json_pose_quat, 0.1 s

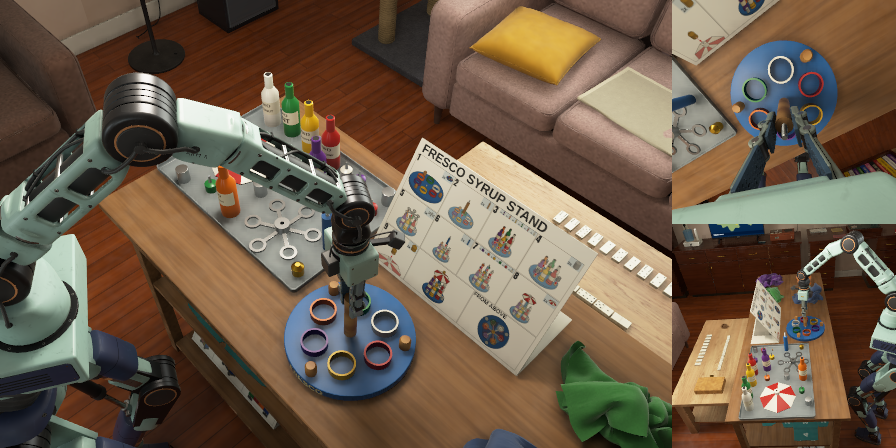R 577 -47 141, 1 0 -100, 20 -98 1, 24. Base. Camera 376 -715 1184, 16 63 -76, 97 -26 -1
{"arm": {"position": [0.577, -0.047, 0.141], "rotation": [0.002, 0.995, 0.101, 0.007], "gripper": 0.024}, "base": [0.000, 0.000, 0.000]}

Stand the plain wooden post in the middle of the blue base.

{"arm": {"position": [0.576, -0.048, 0.150], "rotation": [0.002, 0.995, 0.101, 0.005], "gripper": 0.000}}
